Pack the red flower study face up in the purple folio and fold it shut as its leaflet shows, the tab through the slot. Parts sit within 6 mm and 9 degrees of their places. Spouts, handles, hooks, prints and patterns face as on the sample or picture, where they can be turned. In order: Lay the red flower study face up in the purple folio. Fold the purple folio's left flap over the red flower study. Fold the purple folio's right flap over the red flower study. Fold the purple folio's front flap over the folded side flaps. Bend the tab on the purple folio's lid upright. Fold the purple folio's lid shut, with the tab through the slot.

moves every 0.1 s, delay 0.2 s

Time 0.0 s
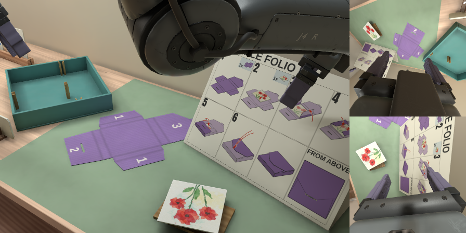C533 R555581405481591538554478581094e498524336 L408583447547588493449533579094e320496410

hold
B500502499
B501508495
B503516491
B505525486
B506532481
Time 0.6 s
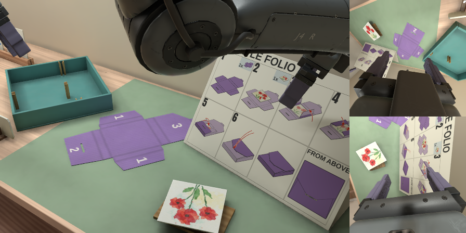C533 R554581405481591538556478580094e495524337 L408583449547588493450533580094e318496414

B507539477
B508545474
B510551471
B511556468
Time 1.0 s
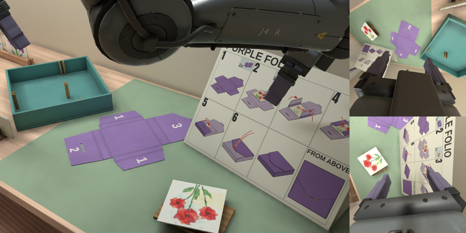C533 R547581408484591539561478576094e484524344 L404583461546588490456533583094e313496433

B512560465
B512563463
B513565462
B514566461
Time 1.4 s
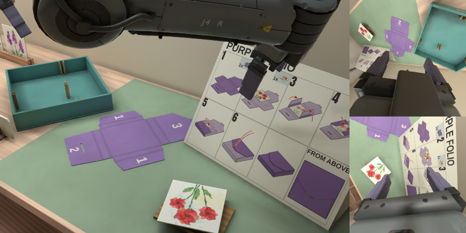C533 R537581414488591541569478569094e467524356 L400583482545588485465533587094e306496463

B514567460
B513567461
B513566462
B513564463
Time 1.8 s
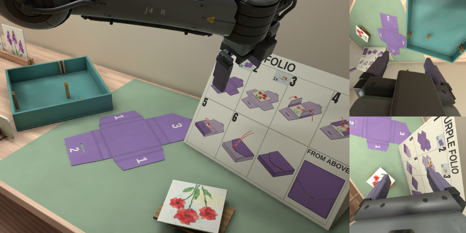C533 R526581421493591542577478560094e449524372 L399583505543588479476533591094e303496498

B512561464
B511556467
B510551470
B509546473
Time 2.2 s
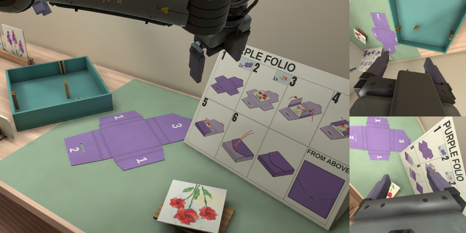C533 R516581428498591542583478551094e435524389 L399583526540588475486533593094e304496530

B507540477
B506533481
B505525485
B503518489
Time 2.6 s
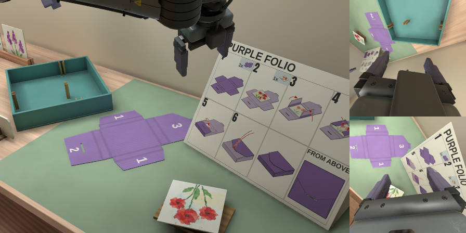C533 R510581434501591542587478545094e427524401 L401583541538588472493533594094e306496551

B502510494
hold
hold
hold
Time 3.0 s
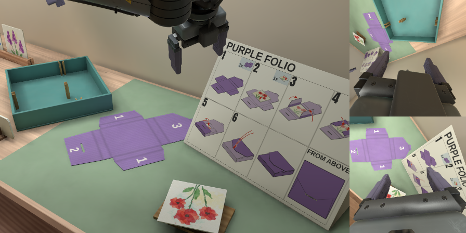C533 R509581436502591542588478543094e425524404 L402583545537588471495533594094e307496557

hold
hold
hold
R496503495499502498460 L499499494499498500470
R492506491497505496460 L499499488498495501500
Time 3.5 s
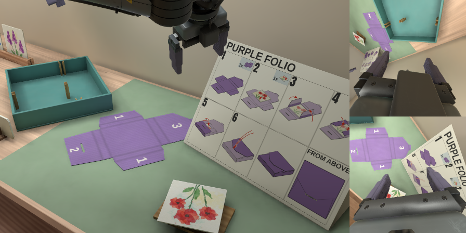C533 R509581436502591542588478543094e425524404 L403583544538588471495533594094e307496557

R489508487496509492460 L497500484497490503500
R491508485495511489500 L499498483496485503500
R490509484494512488460 L498498483495483503500
R490508485495513488460 L499499483494483503500
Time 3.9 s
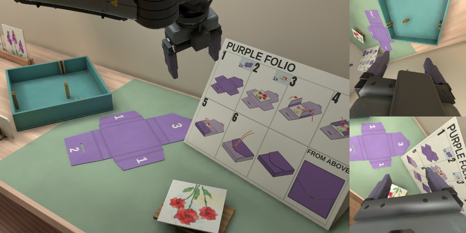C533 R506584431514592537589472535074e412531397 L402582539539588472483536592078e305497555

R489507485496512487468 L499499484494483503500
R489507485495512487500 L499498484494483503500
R488508485496512487500 L499498483494483503500
R489507485497512486500 L499499484494483503500
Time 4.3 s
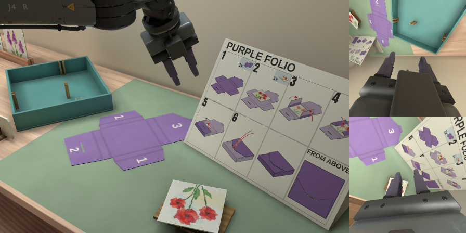C533 R502587425535590526588459523025e400535381 L401582533541588475461542582064e302498553

R489507484496512486500 L499499484493483502500
R489507484497513487500 L499499484493484502500
R489507484497513486500 L499498484494484502500
R488506484497512486500 L499498484494483502500e492509487
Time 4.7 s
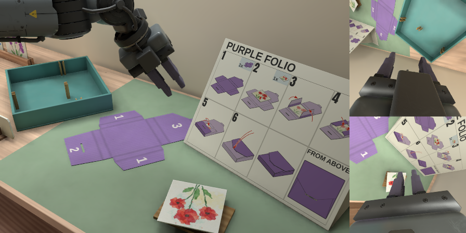C533 R496590418558581511580441509022e393533356 L401581524544587477437548561064e298502549

R488506483497512486500 L498499484493483503500e492510486
R489505483497512485500 L498499483493483502500
R488505484498511485500 L499498485493483502500
R487506484498511485500 L498498484493484502500
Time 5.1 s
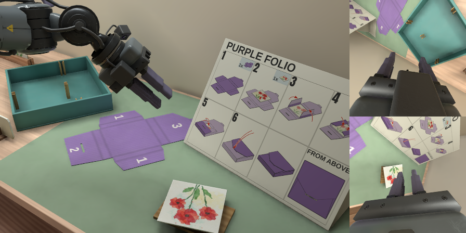C533 R491593411573569498569427499022e392532354 L400580518546587480424550541064e295505544

R488505484498511484500e491504517 L499498483493484501500
R488504485498510485500 L499499484493484501500
R490504488499506490500 L499499486494486501500
R492503493500503495500 L499499489495489501500
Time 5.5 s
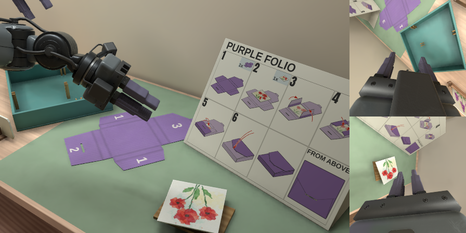C533 R485595403586547481546412491022e386534362 L400579510549586483415551511064e291509536

R496502496
R499501499 L500500499499499500500
hold
L500500500500500500500
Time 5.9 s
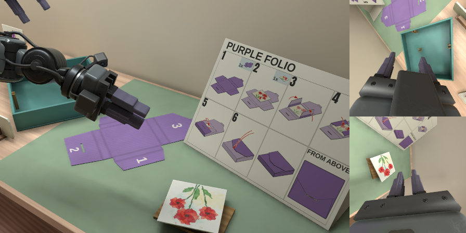C533 R482597400588541477539409489022e384534363 L399579506550585485413550497064e289510533

hold
R500503500e501504501 L500503499e500505499
R500509500e501510501 L500509499e500510499
R500515500e500516501 L500515500e500516500
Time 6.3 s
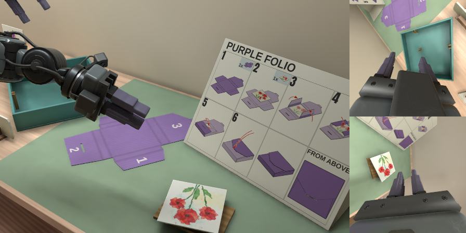C533 R482597400588541477539409489022e384535363 L399580506550585485413550497064e289511533

R500520500e500520501 L500520501e500520499
R500525500e501521503 L500525500e500522498
R500525500e501520503 L500524499e500521498
R500521500e501520502 L500521500e500520500
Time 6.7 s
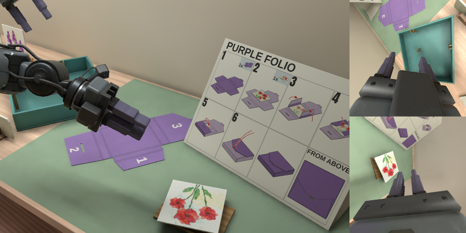C533 R482606400588541477539409489022e384543363 L399589506550585485413550496064e289519532

R500519500e501520500 L500520501e500520501
R500519500e501520500 L500520500e500520500
R500518500e500520500 L500518500e500519500
R500519500e500520500 L500518500e500519501
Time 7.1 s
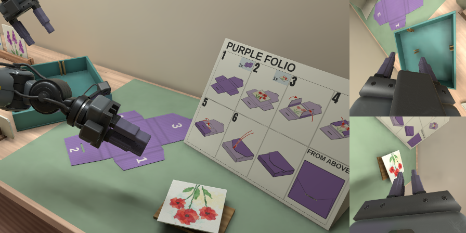C533 R482614400588541477539409489022e384549364 L399597506550585485413550497064e289526532

R500519500e500520501 L500519500e500519501
R500519500e500520501 L500519500e500519500
R500520500e500520501 L500519500e500520500
R500520500e501520501 L500520500e500520499
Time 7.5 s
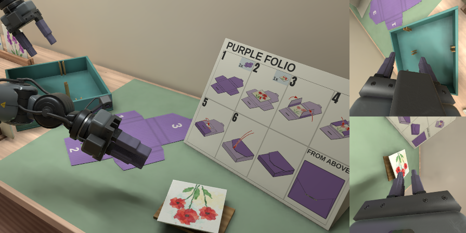C533 R482623400588541477539409489022e384558364 L399606506550585485413550497064e289534532

R500518500e501519500 L500519500e500519500
R500518499e500519500 L500518500e500518501
R500516500e500519499 L500516500e500518501
R500511500e500517497 L500511500e500516502
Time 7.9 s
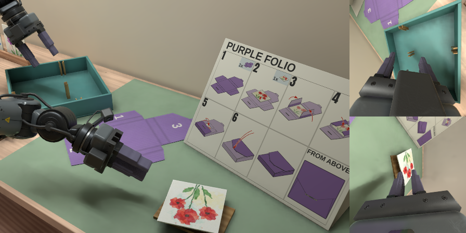C533 R482632400588541477539409489022e384567364 L399614506550585485413550497064e289543532

Re500509498
hold
hold
hold
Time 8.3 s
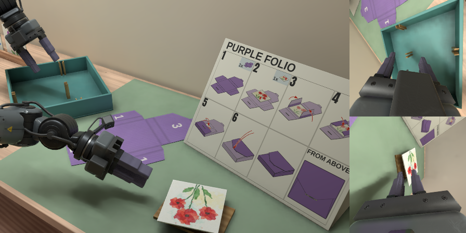C533 R483635400588541477539409489022e384573362 L399618506550585485413550497064e289549533

hold
R503503499
R507506498
R513508497
R519511496499501500500
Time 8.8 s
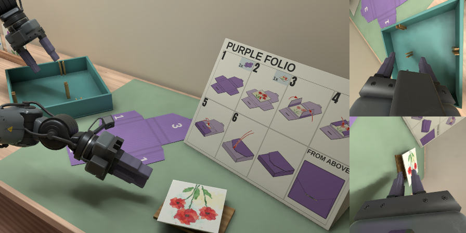C533 R483636400588541477539409489022e385573363 L399618506550585485413550497064e289549533

R522512495
R521510495500500500500
R518508494
R515506495
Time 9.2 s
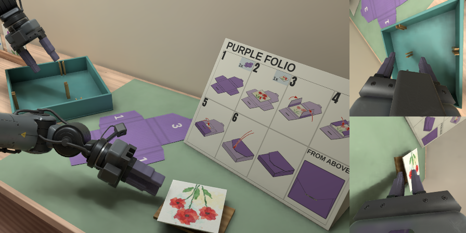C533 R492641398588540476539409490022e391574367 L399618506550585485413550497064e289549533

R511503497
R507502499
hold
hold
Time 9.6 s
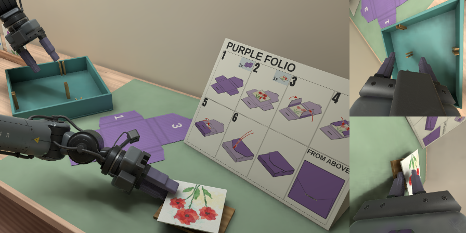C533 R498643396588540476539409490022e394574368 L399618506550585485413550497064e289549533

R500500500500500500495
hold
hold
hold
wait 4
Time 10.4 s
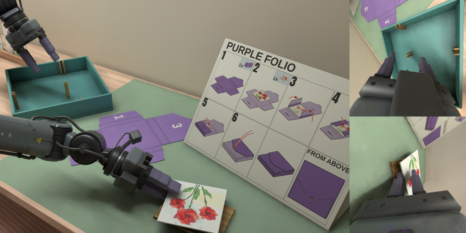C533 R498643396588541476539409490022e395574368 L399618506550585485413550497064e289549533

R500500500500500500495
hold
R500500500500500500497
hold
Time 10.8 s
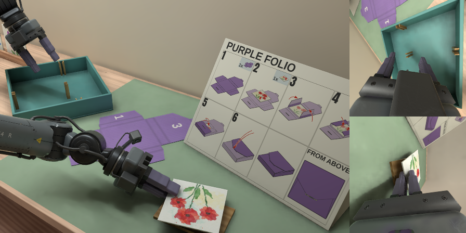C533 R498643396588541476539409490012e395574368 L399618506550585485413550497064e289549533

R500501500500500500497
hold
hold
hold
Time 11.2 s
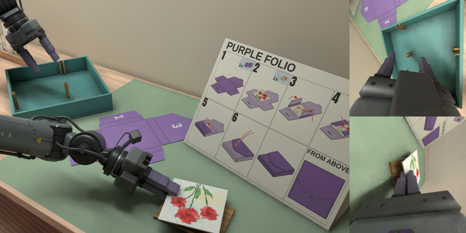C533 R498643396589539476538408490008e395574368 L399618506550585485413550497064e289549533

R500497500 L499500497500499500500
R500490500e500498489 L499500494499497500500
R503482499 L499499491497494500500
R503476499500499502500 L499499490496492501500
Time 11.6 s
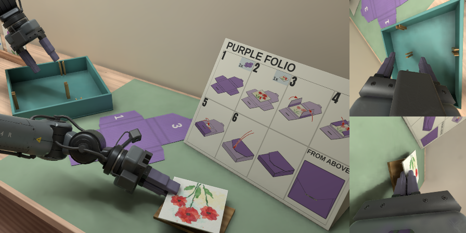C533 R498641396589539476537408490007e394574368 L399618505550585485414550495064e289549533

R495472502500496503497 L499500490496490501500
R485470507500493505500 L499500490495490501500
R475473510499488506500e488490463 L498499490495490500500
R469478515498485506500e489486459 L499499491495490500500
